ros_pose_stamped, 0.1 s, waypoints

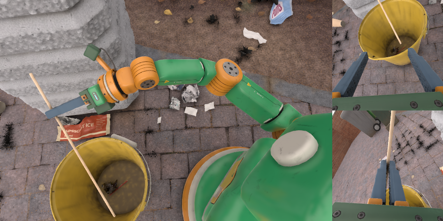R 538 138 444, 56 79 -24, 40 -52 -75, 4. L 256 328 364, 67 -39 -63, -68 -68 -29, 80. Camera 227 98 846, 25 -27 -93, -79 -62 -4
right_pose: {position: {x: 0.5377, y: 0.1382, z: 0.4445}, orientation: {x: -0.789, y: -0.023, z: -0.372, w: 0.489}}
right_gripper: {position: 0.0043}
left_pose: {position: {x: 0.2563, y: 0.3278, z: 0.3642}, orientation: {x: 0.810, y: -0.400, z: 0.427, w: 0.032}}
left_gripper: {position: 0.0800}

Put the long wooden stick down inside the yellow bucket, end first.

right_pose: {position: {x: 0.5395, y: 0.1621, z: 0.3687}, orientation: {x: -0.765, y: -0.111, z: -0.434, w: 0.463}}
right_gripper: {position: 0.0014}
left_pose: {position: {x: 0.2563, y: 0.3278, z: 0.3641}, orientation: {x: 0.810, y: -0.400, z: 0.428, w: 0.032}}
